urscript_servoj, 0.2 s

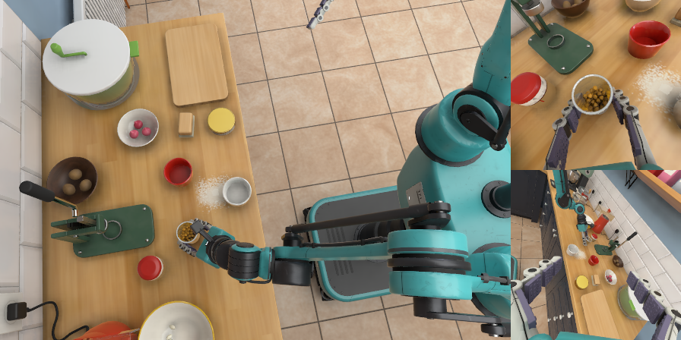R joints 64 22 127 63 109 54, 409 -454 363, 61 67 -43, 79 -47 40, 116. L joints -14 62 151 20 52 -31, 721 -71 31, 53 -41 -74, -61 -79 0, 49. Torso joints 305. Camera 568 79 1015, -5 -29 -96, -98 17 0
servoj([1.1117, 0.3862, 2.2115, 1.1035, 1.9009, 0.9423]) # right
rq_move(0) # right
servoj([-0.2498, 1.0833, 2.6372, 0.3529, 0.9021, -0.5339]) # left
rq_move(147) # left
set_torso([0.305])

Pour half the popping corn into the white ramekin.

servoj([-0.2474, 1.0493, 2.6179, 0.3600, 0.9068, -0.5466]) # left
rq_move(167) # left
